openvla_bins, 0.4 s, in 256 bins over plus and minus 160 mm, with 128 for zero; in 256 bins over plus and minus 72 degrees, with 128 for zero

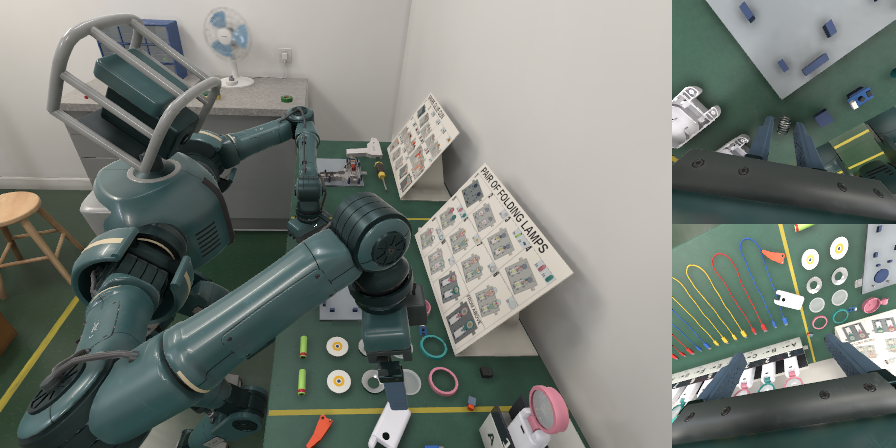R 76 170 454, 21 78 58, 6 -61 79, 110. L -77 77 1001, -4 79 61, -73 39 -56, 28. Base. Camera 695, 4 -79 -61

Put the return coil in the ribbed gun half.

128 128 128 128 128 128 255 128 130 130 128 128 128 66 128 128 128
